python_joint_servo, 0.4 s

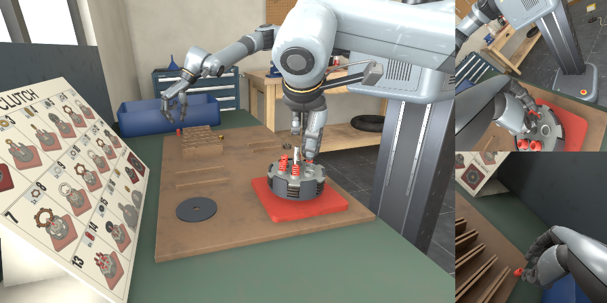R joints 66 81 -76 97 66 -46 47, 672 -363 79, 0 0 -100, 100 -5 0, 17, tips 17 30 124, 25 63 125, 6 63 125, -13 40 67. L joints 59 56 -41 92 116 -103 -81, 527 176 113, 0 0 -100, 68 74 0, 3, tips 16 -37 123, 24 -57 125, 6 -56 124, -14 -43 56. Torso joints 579. Base. Camera 849 541 310, -35 -86 -38, -92 40 -6
right.servo_j([1.151, 1.410, -1.321, 1.698, 1.156, -0.805, 0.824])
right.gripper.move(0.017)
right.move_thumb(0.017, 0.030, 0.124)
right.move_index(0.025, 0.063, 0.125)
right.move_middle(0.006, 0.063, 0.125)
right.move_ring(-0.013, 0.040, 0.067)
left.servo_j([1.023, 0.970, -0.718, 1.598, 2.025, -1.796, -1.419])
left.gripper.move(0.003)
left.move_thumb(0.016, -0.037, 0.123)
left.move_index(0.024, -0.057, 0.125)
left.move_middle(0.006, -0.056, 0.124)
left.move_ring(-0.014, -0.043, 0.056)
torso.move(0.579)
base.move(0.000, 0.000, 0.000)

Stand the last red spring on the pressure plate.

right.gripper.move(0.019)
right.move_thumb(0.017, 0.029, 0.124)
right.move_index(0.025, 0.065, 0.125)
right.move_middle(0.006, 0.064, 0.125)
left.servo_j([1.014, 0.971, -0.720, 1.610, 2.018, -1.788, -1.416])
left.gripper.move(0.000)
left.move_thumb(0.017, -0.047, 0.120)
left.move_index(0.023, -0.051, 0.123)
left.move_middle(0.006, -0.052, 0.122)
left.move_ring(-0.013, -0.043, 0.056)
